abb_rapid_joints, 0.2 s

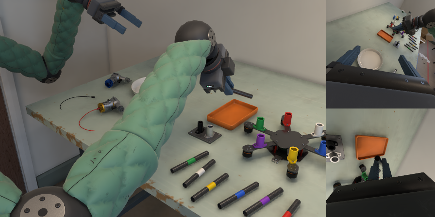R joints 78 21 -73 94 -119 67 -90, 886 141 108, 47 45 -76, 15 80 58, 11. L joints 18 50 10 143 -121 83 29, 610 349 213, 82 -32 -48, -30 -95 11, 110. Torso joints 509. Camera 741 -715 511, -3 88 -48, 100 3 -1
T_ROB_R: MoveAbsJ [78.0,20.8,-72.6,93.9,-119.3,66.6,-90.4], vmax, fine, tool0;
T_ROB_R: g_MoveTo 10.8;
T_ROB_L: MoveAbsJ [18.0,50.2,10.5,142.9,-121.4,82.6,28.7], vmax, fine, tool0;
T_ROB_L: g_MoveTo 110.0;
Set_torso [508.5];

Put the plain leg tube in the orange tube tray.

T_ROB_R: MoveAbsJ [79.5,20.2,-75.7,91.8,-117.3,63.4,-109.7], vmax, fine, tool0;
T_ROB_R: g_MoveTo 0.0;
